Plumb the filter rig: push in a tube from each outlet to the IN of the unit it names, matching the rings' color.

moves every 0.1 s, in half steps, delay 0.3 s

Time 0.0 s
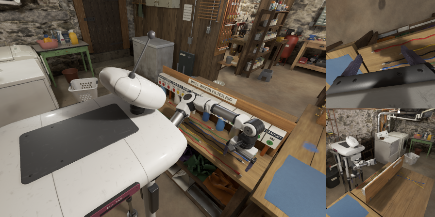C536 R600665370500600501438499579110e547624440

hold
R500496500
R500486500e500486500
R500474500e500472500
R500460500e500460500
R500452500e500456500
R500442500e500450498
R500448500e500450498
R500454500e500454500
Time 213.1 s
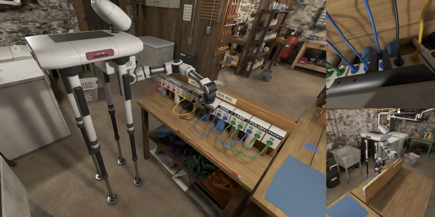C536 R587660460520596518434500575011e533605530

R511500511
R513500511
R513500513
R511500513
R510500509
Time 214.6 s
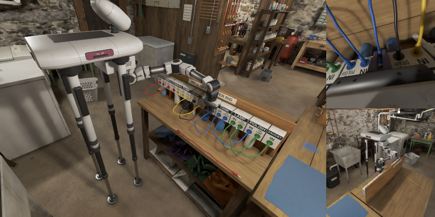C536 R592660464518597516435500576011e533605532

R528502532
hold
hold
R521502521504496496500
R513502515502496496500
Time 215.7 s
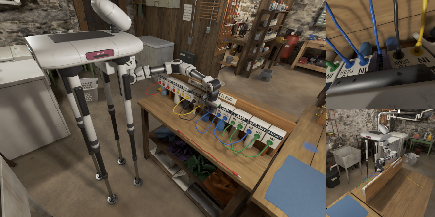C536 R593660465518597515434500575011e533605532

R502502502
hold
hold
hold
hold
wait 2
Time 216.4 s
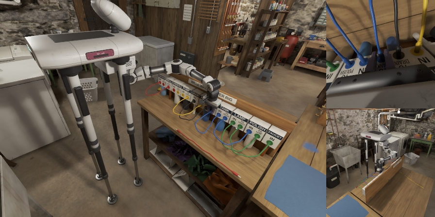C536 R593660465519597516434500575024e533605532

hold
R488474493500494502500
R473452482500486502492
R450448471500464502500
R430464466498442502500e501486476
R420482465498428502500
R418494465496422504500e499484480
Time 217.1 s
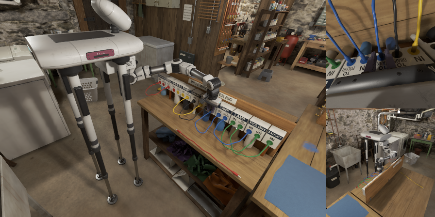C536 R591655464517597516431500572024e533603531

R418500463496420504500e495472482
R420498463496420502500e495476486
R420498463496422502500e497486490
R420498463494420502500
R420498463494420500500
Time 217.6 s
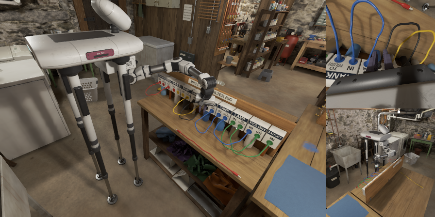C536 R571651455504598520402500521016e532598526

R422502464496422500500
R428512466498426500500
R438528468498434500500
R461560480498458498500
R484590493
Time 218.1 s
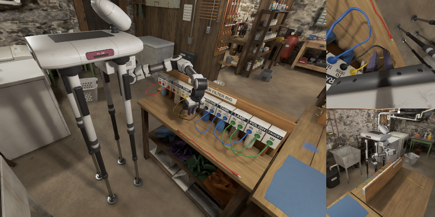C536 R551651446493599514411500455016e531595525

R498608500
R500606500500500502532
R504588502
R508566506
R508536506
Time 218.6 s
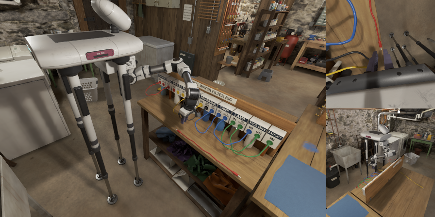C536 R543664442490599511429500430016e533600524

R502514504
hold
hold
hold
R487510509498504500476
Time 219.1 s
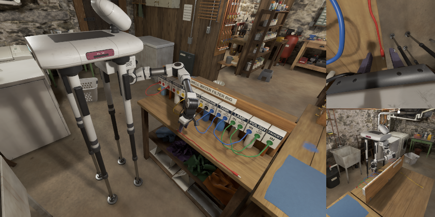C536 R544682443489599511429500430048e534608524

R477522521498508500500
R475532523500506500500
R483536515
R490538507500502500500
R496534506
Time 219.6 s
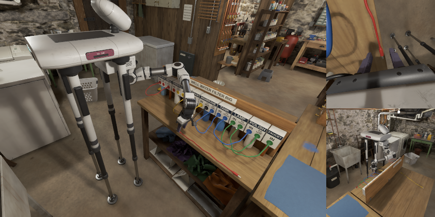C536 R541684445490599510426500432048e534608526

R498520502
hold
hold
R500500500500500500476
hold
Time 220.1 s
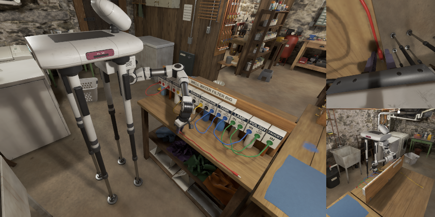C536 R539692447490599510426500433024e535612528

hold
hold
hold
hold
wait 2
R498468498
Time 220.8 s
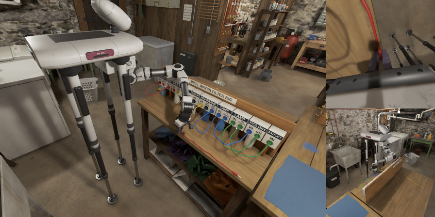C536 R539692447490599510426500433011e535612528

R498436494
R496406494
R492394498
R494386500
R498384500
R502384498
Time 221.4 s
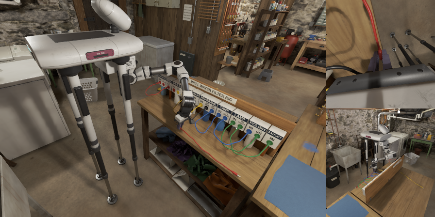C536 R539681446490599510426500433011e534606528

R504386498500502500500
R508386496500504498500
R510386495498506498500
R512386493498506498500
R515386491498506498500
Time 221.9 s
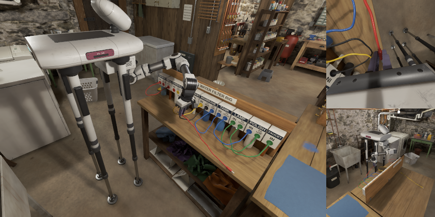C536 R538652445490599510425499433011e530592529

R515386491496508496500
R515386491496508496500
R514388493496508498500
R515388491496508496500
R517388489485508483500e480466493
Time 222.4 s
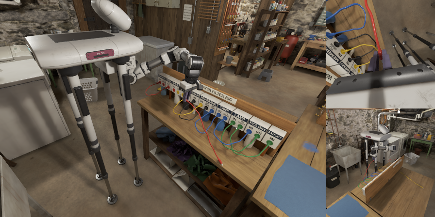C536 R541620443494599508421500438011e525580526

R521384485472508470500e487480513
R523384485462506462500e490486528
R525384483462506460500e495496526
R523382483462506460500e491490524
R523380483462508460500e493494518
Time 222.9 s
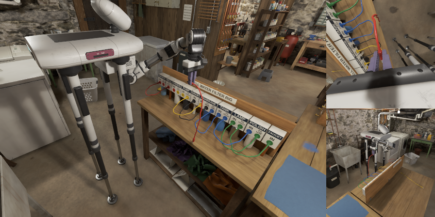C536 R545591441507600494417503444011e521571523

R523378483462508458500e495496516
R521378483462506458500e502504506
R521378483464506458500e506508498
R519380485466506458500e511516489
R517398487470504464500e509510490
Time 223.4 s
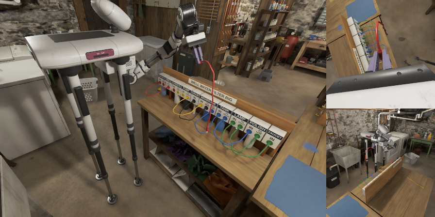C536 R551561437539584462417514446011e519570528

R513422491478502473500e507510490
R508456494487502483500e506508492
hold
R502500498
hold
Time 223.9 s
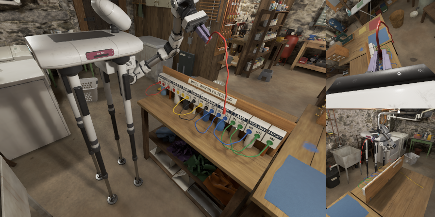C536 R555535434558558443421525445011e520571526

hold
hold
hold
R500502500
hold
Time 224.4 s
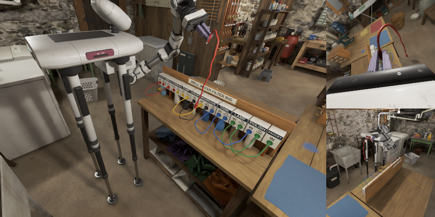C536 R555535433559556442421526445011e521572525

hold
hold
hold
B498504495
B496510487
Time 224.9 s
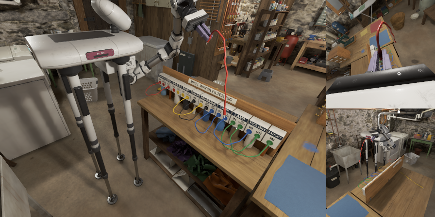C536 R555535433559556442421526445011e521572525

B494518477
B493525469
B491531461
B489536455
B488540449
